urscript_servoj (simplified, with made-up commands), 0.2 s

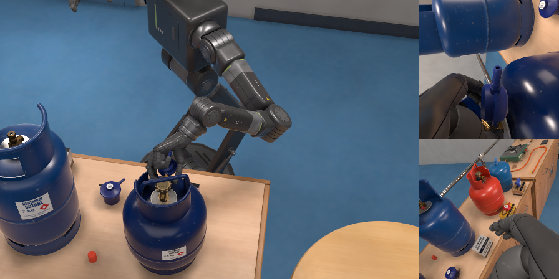R joints 115 32 -50 122 86 -104 141, 329 -24 504, 27 75 -60, 87 -46 -18, 96, tips 15 -12 123, 21 106 124, 4 106 125, -13 107 122, -28 104 102. L joints -1 72 34 110 66 -70 -51, 437 553 295, 49 61 -62, -75 66 4, 36, tips 15 -21 124, 24 -73 125, 7 -72 125, -10 -40 66, -21 -39 60. Torso joints 386. Camera 948 1391 1621, -40 -51 -76, -80 59 3
right: servoj([2.0083, 0.5498, -0.8741, 2.1274, 1.4935, -1.8148, 2.4685])
right: rq_move(0)
right: set_thumb([0.015, -0.012, 0.123])
right: set_index([0.021, 0.106, 0.124])
right: set_middle([0.004, 0.106, 0.125])
right: set_ring([-0.013, 0.107, 0.122])
right: set_little([-0.028, 0.104, 0.102])
left: servoj([-0.0100, 1.2596, 0.5896, 1.9188, 1.1513, -1.2227, -0.8928])
left: rq_move(158)
left: set_thumb([0.015, -0.021, 0.124])
left: set_index([0.024, -0.073, 0.125])
left: set_middle([0.007, -0.072, 0.125])
left: set_ring([-0.010, -0.040, 0.066])
left: set_little([-0.021, -0.039, 0.060])
set_torso([0.386])

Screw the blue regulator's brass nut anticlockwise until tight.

left: servoj([-0.0094, 1.2611, 0.5870, 1.9183, 1.1498, -1.2200, -0.8896])
left: rq_move(183)
left: set_thumb([0.015, -0.026, 0.124])
left: set_index([0.024, -0.068, 0.125])
left: set_middle([0.007, -0.067, 0.125])
